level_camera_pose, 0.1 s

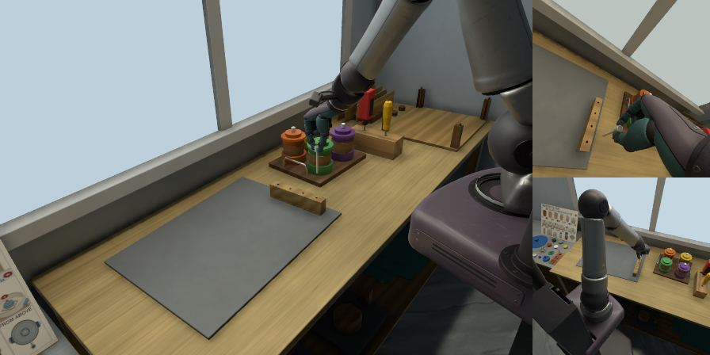R 111 442 941, 0 100 0, -58 0 81, 2, tips 15 35 125, 16 59 126, 7 45 64, -10 41 58, -22 41 52. Base. Camera 645, -3 49 87, 100 5 0
R528610485500600500442500581002t500500500i500500500m500500500r500500500l500500500 B500500500

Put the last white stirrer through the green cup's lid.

R530603498500600500444500583000t500507498i501493498r500501499
